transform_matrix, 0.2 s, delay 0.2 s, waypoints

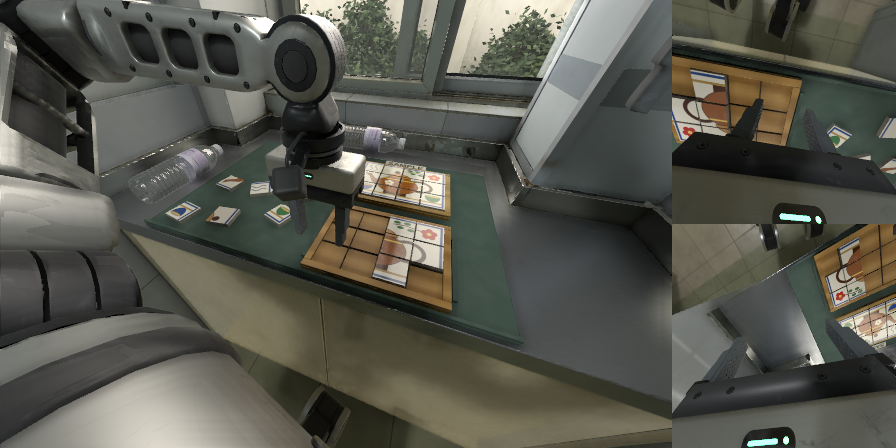R 399 -100 261, 0 0 -100, 0 100 0, 110. L 298 205 65, 0 -1 -100, -19 98 -1, 56. Base. Head 34 42. Camera 109 47 300, 61 42 -67, 56 -83 0
right matrix: -1.000 0.000 -0.001 0.399 0.000 1.000 0.001 -0.100 0.001 0.001 -1.000 0.261; gripper: 0.110
left matrix: -0.981 -0.195 0.000 0.298 -0.195 0.981 -0.009 0.205 0.002 -0.009 -1.000 0.065; gripper: 0.056
base: 0.000 0.000 0.000
head: 0.600 0.734

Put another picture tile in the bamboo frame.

right matrix: -1.000 0.000 -0.001 0.399 0.000 1.000 0.001 -0.099 0.001 0.001 -1.000 0.261
left matrix: -0.971 -0.240 -0.001 0.277 -0.240 0.971 -0.003 0.298 0.002 -0.003 -1.000 0.065
head: 0.598 0.733
